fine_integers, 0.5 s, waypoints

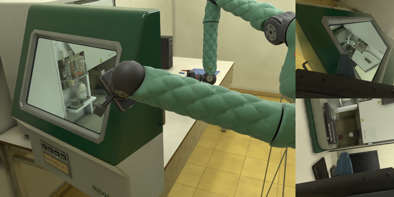R 406 -732 226, 90 -43 -3, 6 5 100, 0. L 974 44 523, 8 -83 -55, 40 -48 78, 0. Camera 1130 858 879, -29 -87 -41, -94 34 -4
40611,-73230,22591,13770,9319,8101,0,97427,4392,52343,20979,4880,-1579,0

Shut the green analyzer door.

40627,-73200,22544,13775,9315,8095,42,96797,4412,52543,20979,4876,-1576,37
